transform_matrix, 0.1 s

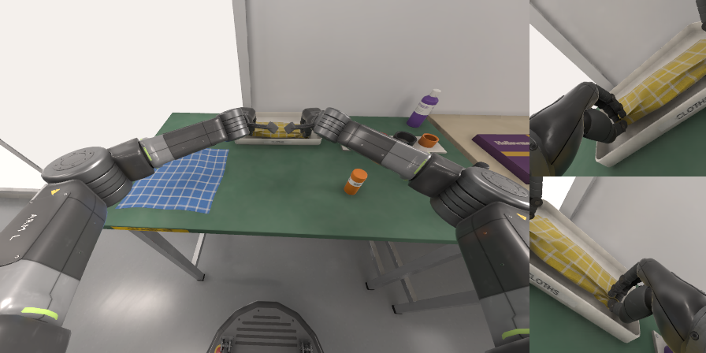R 724 -129 880, 41 0 -91, 91 10 41, 0, tips 16 33 123, 23 47 124, 6 46 124, -10 42 56, -22 41 51. L 722 74 880, 41 0 -91, -91 8 -41, 0, tips 17 -37 123, 23 -54 124, 6 -49 126, -10 -42 57, -22 -41 51. Base. Camera 155 2 1271, 66 2 -76, 3 -100 0
right matrix: -0.089 0.908 0.410 0.724 0.995 0.097 0.003 -0.129 -0.037 0.408 -0.912 0.880; gripper: 0.000; thumb: 0.016 0.033 0.123; index: 0.023 0.047 0.124; middle: 0.006 0.046 0.124; ring: -0.010 0.042 0.056; little: -0.022 0.041 0.051
left matrix: -0.069 -0.909 0.412 0.722 -0.997 0.078 0.004 0.074 -0.035 -0.410 -0.911 0.880; gripper: 0.000; thumb: 0.017 -0.037 0.123; index: 0.023 -0.054 0.124; middle: 0.006 -0.049 0.126; ring: -0.010 -0.042 0.057; little: -0.022 -0.041 0.051
base: 0.000 0.000 0.000

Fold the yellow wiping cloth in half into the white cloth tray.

right matrix: -0.088 0.908 0.409 0.721 0.995 0.096 0.002 -0.131 -0.038 0.408 -0.912 0.880; gripper: 0.013; thumb: 0.015 0.031 0.124; index: 0.024 0.060 0.125; middle: 0.007 0.063 0.125; ring: -0.010 0.040 0.063; little: -0.021 0.039 0.058
left matrix: -0.070 -0.909 0.411 0.719 -0.997 0.078 0.004 0.076 -0.036 -0.410 -0.911 0.880; gripper: 0.014; thumb: 0.015 -0.031 0.124; index: 0.024 -0.062 0.125; middle: 0.006 -0.062 0.125; ring: -0.010 -0.040 0.064; little: -0.021 -0.040 0.058
